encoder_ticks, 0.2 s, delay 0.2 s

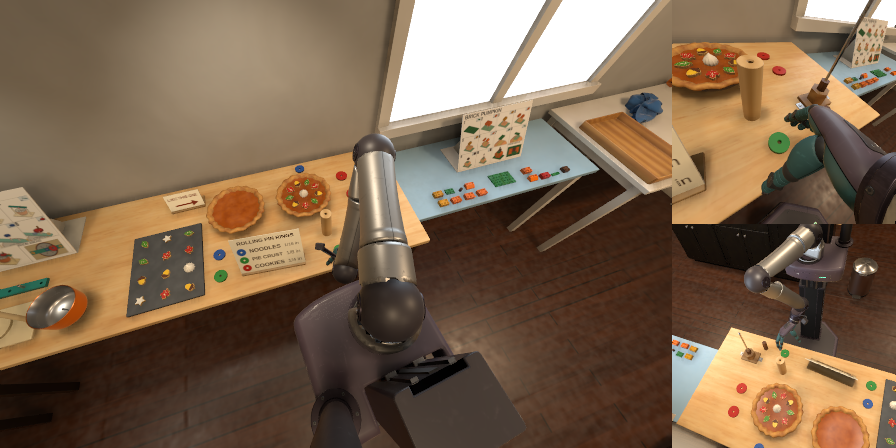R joints 22 86 13 125 13 -77 27, 388 -35 77, 33 24 -91, 60 -80 1, 96, tips 15 -12 123, 21 106 124, 4 106 125, -13 107 122, -28 104 102. Torso joints 932. Base. Camera 5 127 982, 47 -20 -86, -39 -92 0
2299,3032,2200,3471,2192,1174,2354,96,15,-12,123,21,106,124,4,106,125,-13,107,122,-28,104,102,932,0,0,2048

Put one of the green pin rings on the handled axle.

2306,3107,2231,3455,2212,1054,2487,96,15,-12,123,21,106,124,4,106,125,-13,107,122,-28,104,102,933,0,0,2048
